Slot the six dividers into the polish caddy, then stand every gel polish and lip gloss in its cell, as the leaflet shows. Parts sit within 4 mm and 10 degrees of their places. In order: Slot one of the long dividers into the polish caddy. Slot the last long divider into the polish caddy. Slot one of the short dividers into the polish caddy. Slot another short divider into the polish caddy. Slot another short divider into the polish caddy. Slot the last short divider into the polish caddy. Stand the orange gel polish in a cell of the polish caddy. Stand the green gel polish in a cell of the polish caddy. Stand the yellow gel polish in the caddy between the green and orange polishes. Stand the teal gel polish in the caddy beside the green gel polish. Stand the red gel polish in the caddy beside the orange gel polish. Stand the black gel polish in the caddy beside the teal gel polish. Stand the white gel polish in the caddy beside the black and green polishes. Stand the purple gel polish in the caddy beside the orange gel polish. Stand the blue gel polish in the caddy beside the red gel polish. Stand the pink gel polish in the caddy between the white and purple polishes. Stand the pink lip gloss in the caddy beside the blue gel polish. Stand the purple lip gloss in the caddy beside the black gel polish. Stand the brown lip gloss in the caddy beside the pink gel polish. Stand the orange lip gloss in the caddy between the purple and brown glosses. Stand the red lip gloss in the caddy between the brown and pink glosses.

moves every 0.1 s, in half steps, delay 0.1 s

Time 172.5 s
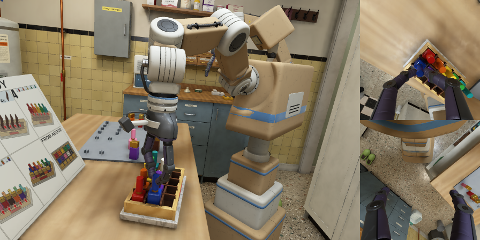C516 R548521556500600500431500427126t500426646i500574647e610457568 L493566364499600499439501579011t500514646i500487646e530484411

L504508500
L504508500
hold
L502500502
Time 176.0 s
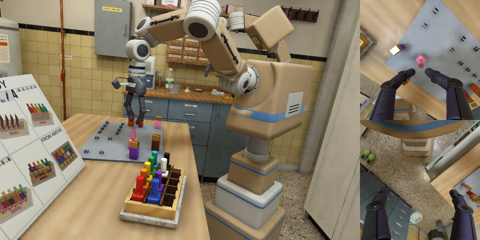C516 R548521556500600500431500427126t500426646i500574647e610457568 L466561451501600500430500571020t500519646i500482647e514476427

L504498500
hold
hold
hold
L502510500t500502500i500497500
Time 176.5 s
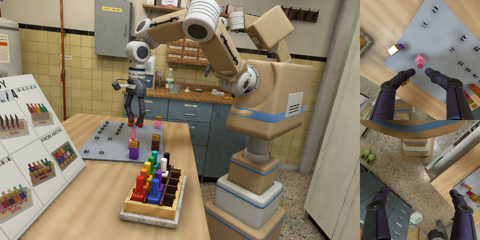C516 R548521556500600500431500427126t500426646i500574647e610457568 L466562451500600500430500571020t500519646i500482647e514476427

L500522500
L500528500500502502500
L500526500
L502520500
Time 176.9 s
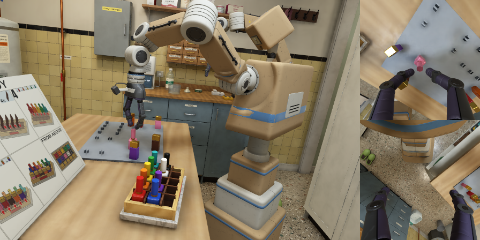C516 R548521556500600500431500427126t500426646i500574647e610457568 L465566451500600500431500572024t500521646i500480647e512479426

L504514500
hold
hold
hold
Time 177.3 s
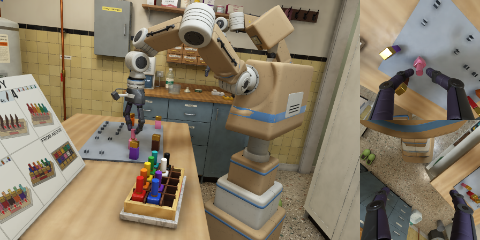C516 R548521556500600500431500427126t500426646i500574647e610457568 L465569451500600500431500572024t500521646i500480647e511480426

L502498500t500496500i500505500
L502500500
Li500505500
L504498500t500496501i500505500
Lt500496501i500505500
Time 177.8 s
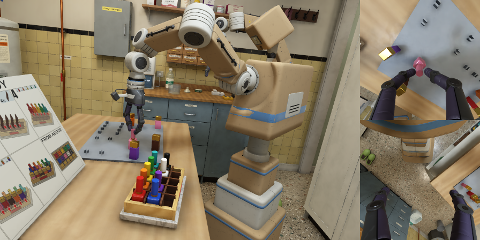C516 R548521556500600500431500427126t500426646i500574647e610457568 L465570451500600500431500572016t500517646i500484647e511480426

L504494500t500496500i500505500
L504480500t500497498i500506498
L504462498t500491495i500515493
L508438490t500485493i500523488
